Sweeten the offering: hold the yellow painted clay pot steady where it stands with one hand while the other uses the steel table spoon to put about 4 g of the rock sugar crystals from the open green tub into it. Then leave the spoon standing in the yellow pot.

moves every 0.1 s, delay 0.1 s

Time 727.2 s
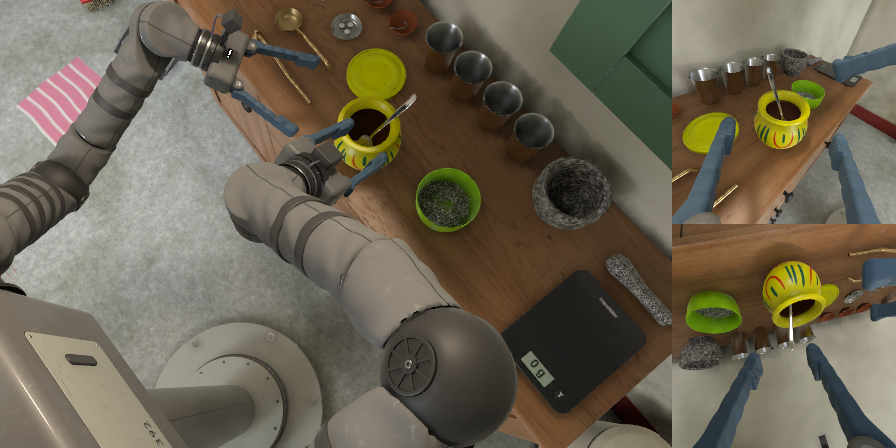C574 R514694343550562560431486571060e526603253 L491707371588542477475500403124e381716333

hold
hold
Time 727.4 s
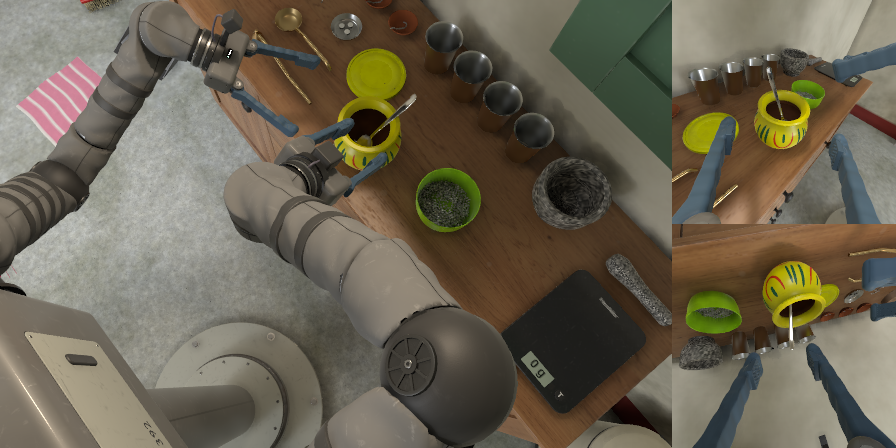C574 R514694343550562560431486571060e526603253 L491707371588542477475500403124e381716333

hold
hold
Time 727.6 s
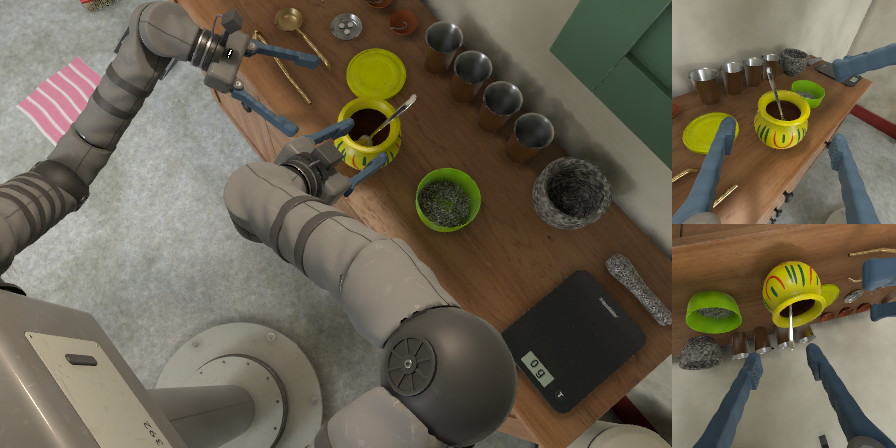C574 R514694343550562560431486571060e526603253 L491707371588542477475500403124e381716333

hold
hold
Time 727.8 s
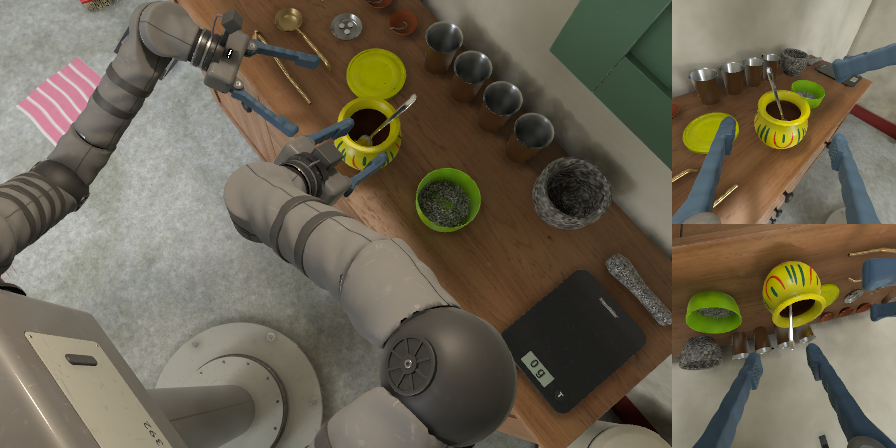C574 R514694343550562560431487571060e526603253 L491707371588542477475500403124e381716333

hold
hold
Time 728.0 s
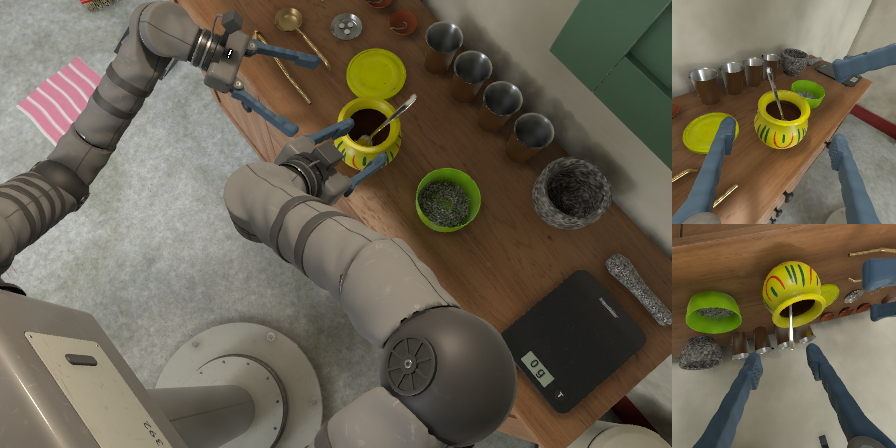C574 R514694343550562560431487571060e526603253 L491707371588542477475500403124e381716333

hold
hold
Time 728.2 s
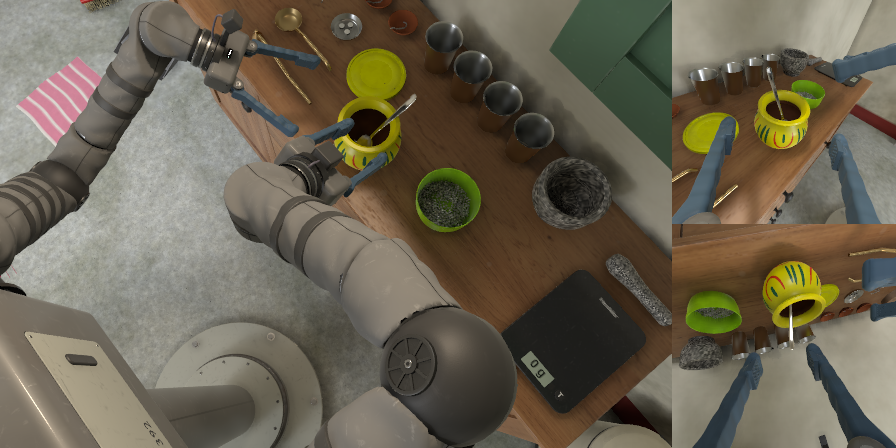C574 R514694343550562560431487571060e526603253 L491707371588542477475500403124e381716333

hold
hold
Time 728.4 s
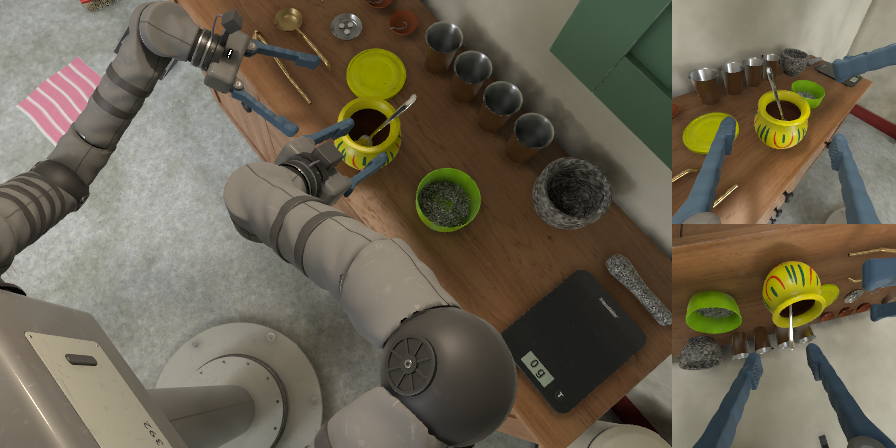C574 R514694343550562560431487571060e526603253 L491707371588542477475500403124e381716333

done
